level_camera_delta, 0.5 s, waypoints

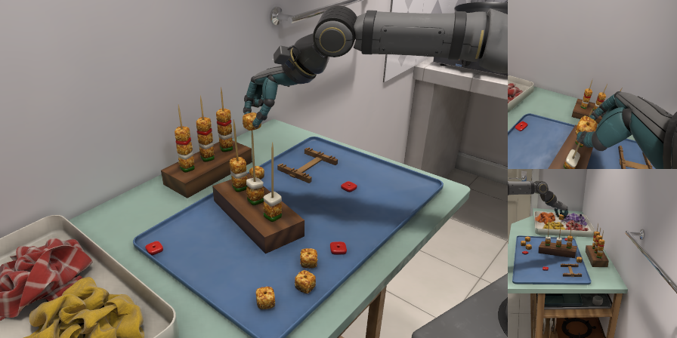R -19 351 772, -40 88 -24, -51 0 86, 12, tips 14 22 105, 12 56 105, 6 38 53. Base. Camera 578, -2 51 86, 100 5 0

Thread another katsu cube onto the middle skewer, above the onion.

R500540500500500500488t501520494i504479493m500499501 B500500500
